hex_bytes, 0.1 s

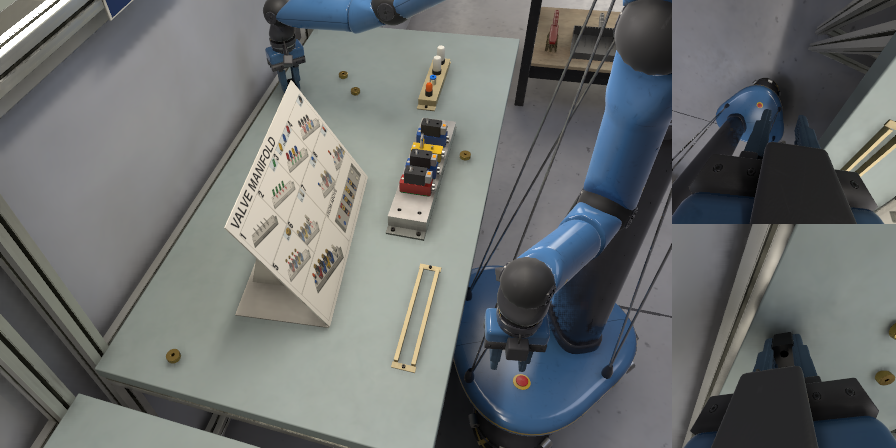R -210 933 1402, 0 100 0, 93 0 37, 26. L 217 927 513, 0 100 0, -99 0 13, 36. Base. Camera 953, -6 73 68, 100 9 0

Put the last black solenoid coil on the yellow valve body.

8077FB778800800800FFF8097FD7758008008009E2800800800
